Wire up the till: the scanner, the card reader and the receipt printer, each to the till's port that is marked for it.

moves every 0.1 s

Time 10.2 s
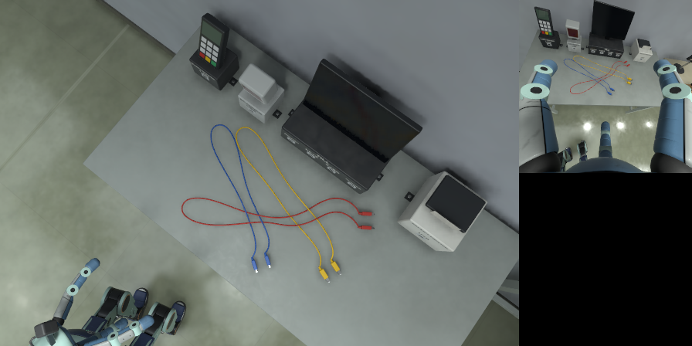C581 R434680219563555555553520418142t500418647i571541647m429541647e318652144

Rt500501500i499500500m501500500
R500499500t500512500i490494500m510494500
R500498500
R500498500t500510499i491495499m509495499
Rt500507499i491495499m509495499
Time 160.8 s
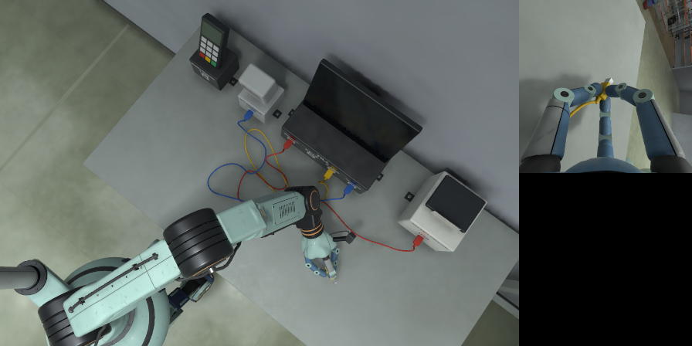C581 R541785224533559426433460438009t500486646i508504643m487507646e467685245

R498476501500498498500m506492496
R493465507501495495500t500508496
R487460515501492492500
R478466525499490488500m507492495
R470478534497489485500i498499499m507491495
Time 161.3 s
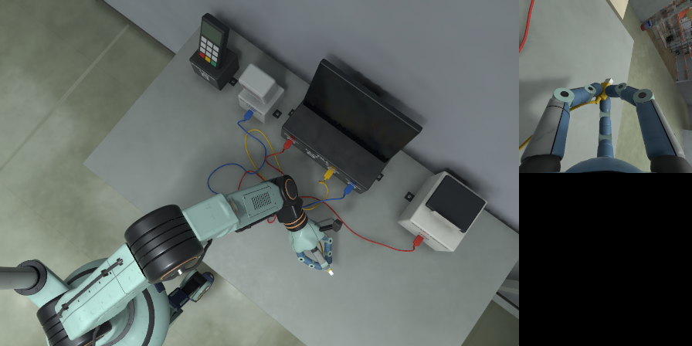C581 R535769230548554431436468430009t500486646i508504643m487507646e456669245

R468489538497488483500t500508496
R468496537497487482500
R468500537497486482500
R468502538499484482500
R466502540503482483500
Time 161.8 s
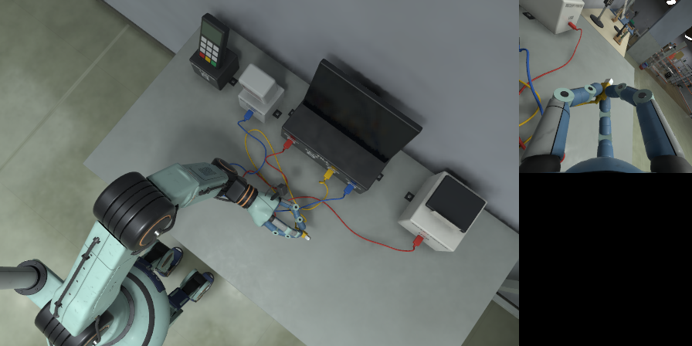C581 R517765254582527450452487413009t500486646i507504643m487507646e443668258

R464502541507480486500i500499500
R464501541510479491500
R465501539512478494500
R466501539513478495500
R467501539514478496500
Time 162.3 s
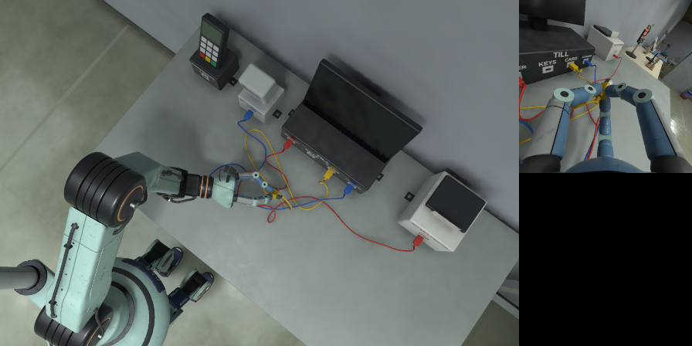C581 R497765278598519493490512401009t500486646i508504643m487507646e431668267

R468500538514478497500
R469501537513478498500
R469501538514478499500
R469501538514478499500
R469500538514477500500
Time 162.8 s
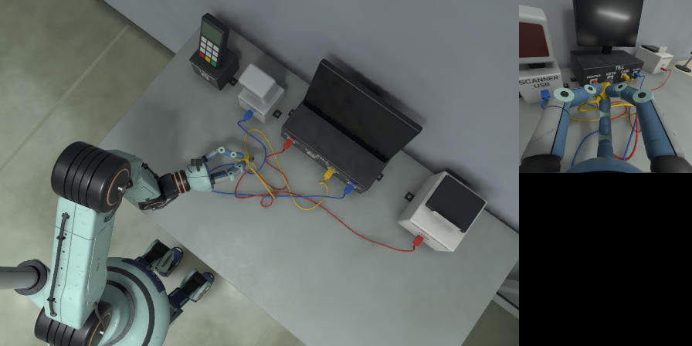C581 R479765300592512537531537412009t500486646i508504643m487507646e423671273

R470500538514477501500
R470501539514478503500
R469501540513478505500
R469500540512478509500
R470499540510479513500
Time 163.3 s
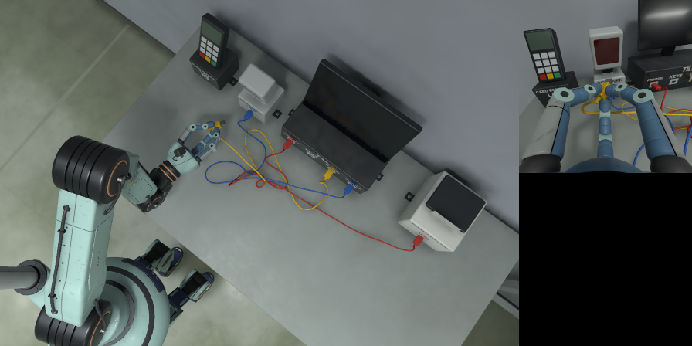C581 R463765321571506570554558439009t500486646i508504643m487507646e421675277

R471499540507480516500i495498498m510495495
R470499541506481517500
R468499542504482518500
R468499543502483519500
R468501545502484518500
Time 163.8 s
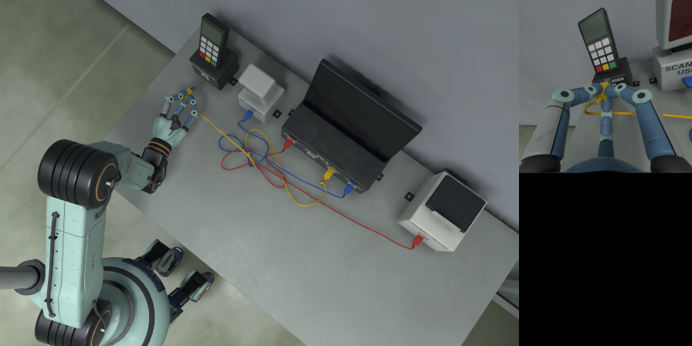C581 R442766347536517592546582467008t500486646i507504644m489509646e418670274

R470505544502485516500
R475516540502487513500
R484526531502490510500
R494529518503492507500
R503527507503494504500
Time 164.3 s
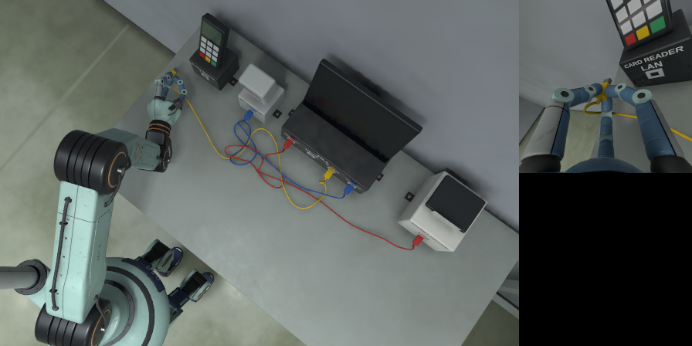C581 R431777363513517598534592479008t500486646i507504644m489509646e419680281

R505516501501497502500
R503505500t500505498i499499499m505495497
hold
hold
hold
hold
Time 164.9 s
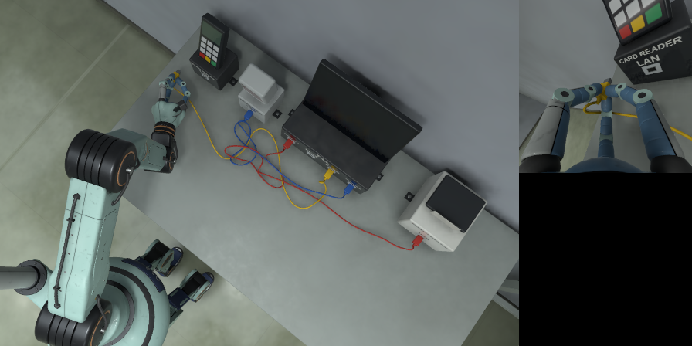C581 R432779363512517598533592480008t500486646i507504643m489509646e421684283

R510507493
R519514486
R525519483
R526518485
R522513493
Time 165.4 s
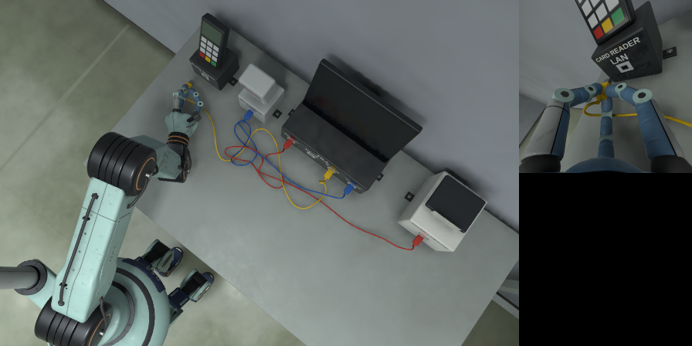C581 R442787356512517598533592480008t500486646i507504643m489509646e431690282

R517507502
R509504503
R503501501
hold
hold
hold
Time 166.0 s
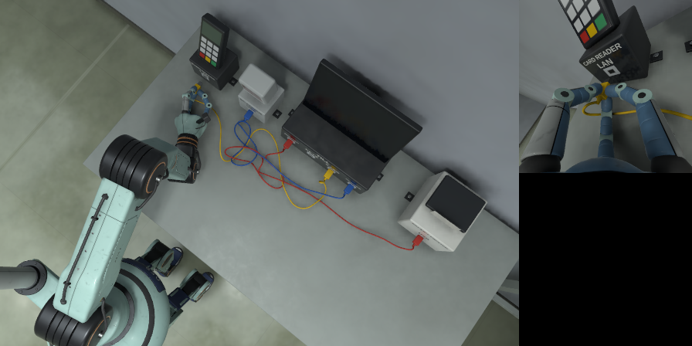C581 R446789357512517598533592480008t500486646i507504643m489509646e434692282

R504500506501502499500
R507500511502504498500
R506500510
R504501507500502499500
R502501504500501500500
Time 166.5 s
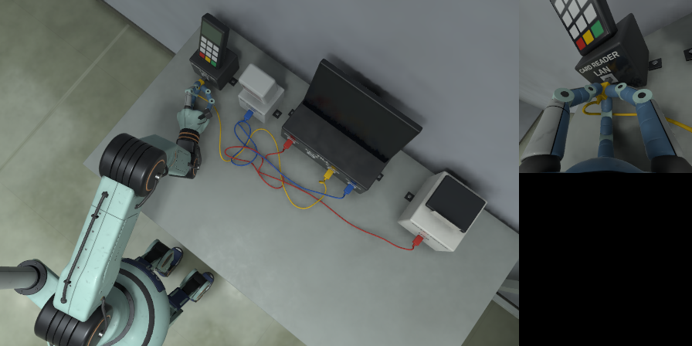C581 R449789361516515598534592481008t500486646i507504643m489509646e433694283

R500502504
R500502504
R501501504
Rt500506497i497499499m507494496
Rt500507497i496498498m508493495
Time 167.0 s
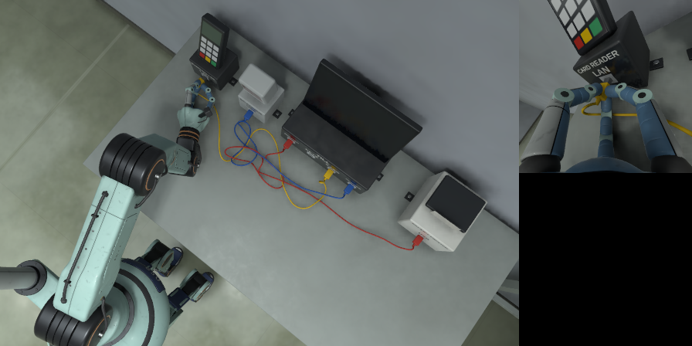C581 R449789362516515598534592480008t500486646i507504643m488509646e432695283

Rt500508497i495498498m509493495
hold
Rt500509496i493497497m511492494
R502500503501500501500t500513493i489494493m516489490
R503501503502500503500t500514493i488493492m517488489
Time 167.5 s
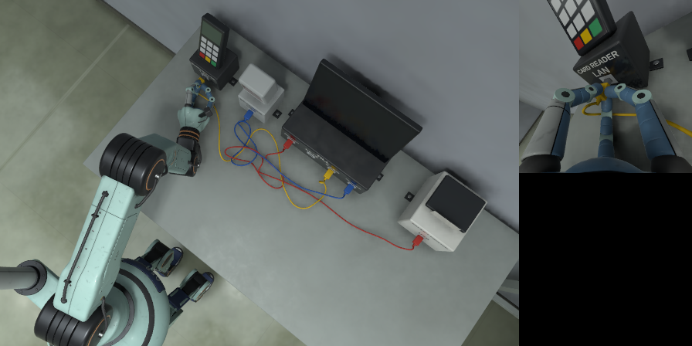C581 R449789362516515598534592481007t500487646i506504643m489509646e433696284

R502501503502500503500
R501501504
R501500505499502498500
R501499506496504495500
R501499506495507494500
